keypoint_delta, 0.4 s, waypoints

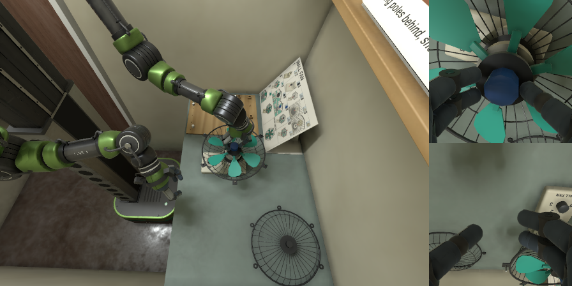R -127 653 215, 34 94 6, -18 0 98, 34, tips 0 -26 146, 12 25 146, -12 25 147. L 84 686 395, -13 99 -3, 98 13 16, 37, tips 0 28 146, 12 -27 147, -12 -26 146. Base. Camera 877, 0 86 51, 100 0 0

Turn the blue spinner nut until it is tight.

R500500500501500495499500504t500500500 L491499511489501526550501433t500502500i500499500m500498500 B500500500
